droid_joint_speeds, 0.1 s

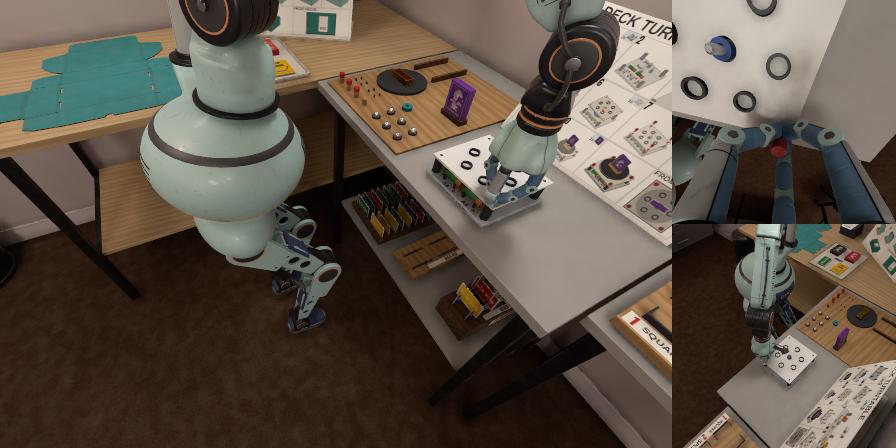R joints 51 34 104 11 37 44, 290 -391 866, 0 0 -100, -23 -97 0, 0, tips 0 -9 143, 5 1 141, -8 5 143. Torso joints 263. Base. Camera -155 -623 1278, 30 57 -77, 89 -45 2

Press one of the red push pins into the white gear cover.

[0.00, 0.00, 0.00, 0.00, 0.00, 0.00, 0.98, 0.000, 0.000, 0.000, 0.000, 0.000, 0.000, 0.000, 0.000, 0.000, 0.000, 0.000, 0.000, 0.00]
